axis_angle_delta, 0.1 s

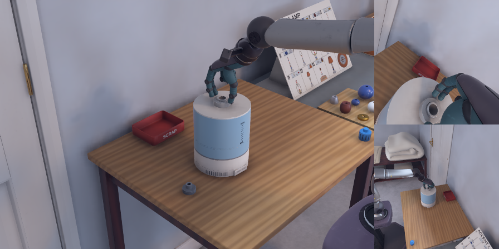R 549 63 223, 0 0 -100, 100 0 0, 48, tips 15 16 124, 24 79 126, 7 80 125, -10 40 66, -22 40 59. Base. Camera -273 967 867, 63 -59 -52, -69 -72 -2

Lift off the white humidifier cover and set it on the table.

position: 0.0 0.0 -1.1; gripper: 4.0; thumb: 0.0 0.4 0.0; index: 0.0 -0.5 0.0; middle: 0.0 -0.5 0.0; ring: 0.0 -0.1 0.0; little: 0.0 0.0 0.0
